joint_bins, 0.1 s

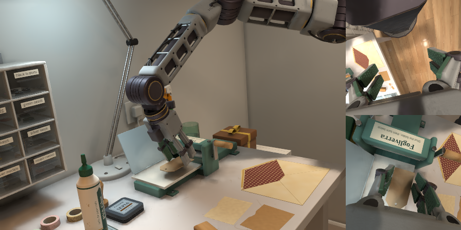R joints -60 131 21 72 128 -83 0, 515 -541 86, -44 0 -90, 1 100 0, 55. L joints 104 28 -79 121 110 -98 95, 352 -2 321, 0 0 -100, 0 100 0, 112. Torso joints 276. Camera 1187 75 444, -71 -66 -26, -66 75 -11

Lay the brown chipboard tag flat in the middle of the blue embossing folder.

126 129 124 122 131 129 122 117 128 128 128 128 128 128 128 255 128
